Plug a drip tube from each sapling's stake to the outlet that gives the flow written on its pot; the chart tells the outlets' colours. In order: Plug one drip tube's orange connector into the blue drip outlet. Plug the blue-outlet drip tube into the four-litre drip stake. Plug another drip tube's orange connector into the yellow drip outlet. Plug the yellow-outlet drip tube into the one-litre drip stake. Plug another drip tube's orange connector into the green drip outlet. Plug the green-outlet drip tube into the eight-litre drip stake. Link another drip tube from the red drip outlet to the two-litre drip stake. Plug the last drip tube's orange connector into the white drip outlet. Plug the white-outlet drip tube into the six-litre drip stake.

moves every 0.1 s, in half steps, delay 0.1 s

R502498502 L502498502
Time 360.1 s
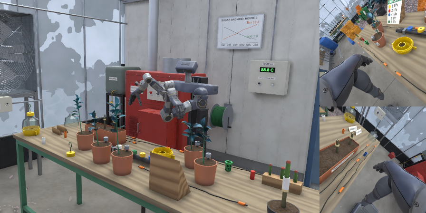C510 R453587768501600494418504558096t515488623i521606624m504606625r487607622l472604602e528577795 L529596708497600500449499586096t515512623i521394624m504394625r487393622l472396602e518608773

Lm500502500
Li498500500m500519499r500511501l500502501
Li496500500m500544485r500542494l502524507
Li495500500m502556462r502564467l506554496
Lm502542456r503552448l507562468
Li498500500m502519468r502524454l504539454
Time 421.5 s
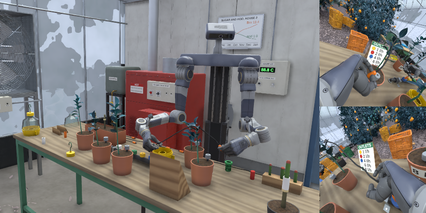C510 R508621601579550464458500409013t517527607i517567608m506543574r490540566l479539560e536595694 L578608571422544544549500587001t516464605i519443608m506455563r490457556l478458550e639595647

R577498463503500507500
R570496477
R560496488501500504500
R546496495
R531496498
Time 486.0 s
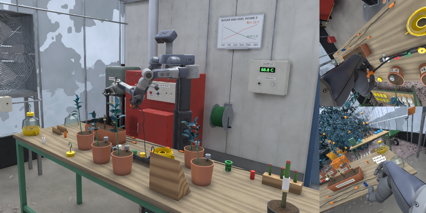C510 R386584856529554421406500466022t516521606i516573608m506543574r490540566l479539560e454585867 L456575665442564450492434425001t515463604i518441607m507454562r490456556l478458551e555516686

L497484473497472504500
L498484477511476498500
L500486490526484495500
L498490502534488495500
L498492508536488495500
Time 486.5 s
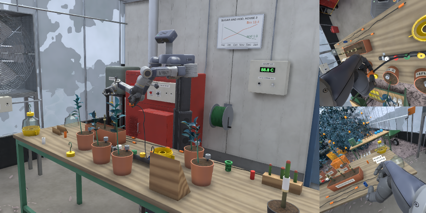C510 R386584856529554421406500466022t516521606i516573608m506543574r490540566l479539560e454585867 L456572661453573450505446416001t515463604i518441607m507454562r490456556l478458551e551514685

L498494508533484497500
L500494508531482496500
L500492510531480496500
L498494510531478496500
L496494509530476494500
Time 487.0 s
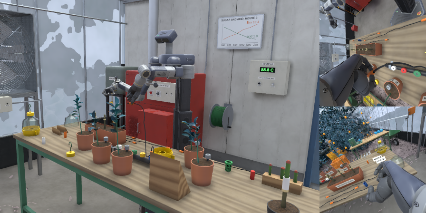C510 R386583856529554421406500466022t516521606i516573608m506543574r490540566l479539560e454585867 L455571664464588468520474405001t515463604i518441607m507454562r490456556l478458551e546517683

L496494509528476493500
L498494508528476493500t501492497
L498496508528474493500
L498496508526474493500
L498496508526474491500
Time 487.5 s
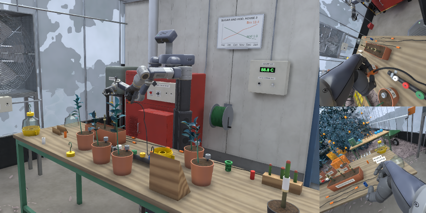C510 R386584856529554421406500466022t516521606i516573608m506543574r490540566l479539560e454585867 L454570666476596486541497409001t514463605i518441607m507454562r490456556l478458551e542518682

L496494507526474491500
L496494507526476491500
L497496505527476489500
L497496505527476489500
L498494508527476489500
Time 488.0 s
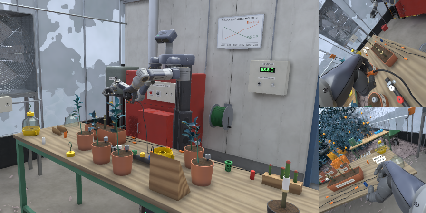C510 R386584856529554421406500466022t516521606i516573608m506543574r490540566l479539560e454585867 L453569668487599507562514423001t514464605i518441607m507454562r490456556l478458551e539520681

L498496508527476489500
L499496506527476489500
L499496506527476487500
L497496505527478487500
L497496505527478487500
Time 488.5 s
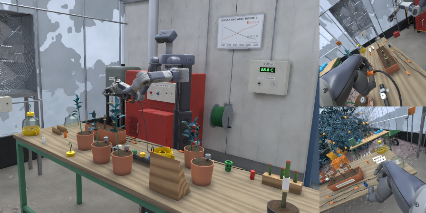C510 R386583856529554421406500466022t516521606i516573608m506543574r490540566l479539560e454585867 L453568671495595531580523444001t513464605i518441607m507454562r490456556l478458551e537522681

L499496506527478485500
L498498508527478485500
L498498508527480485500
L499498506527480485500
L499498506528480483500
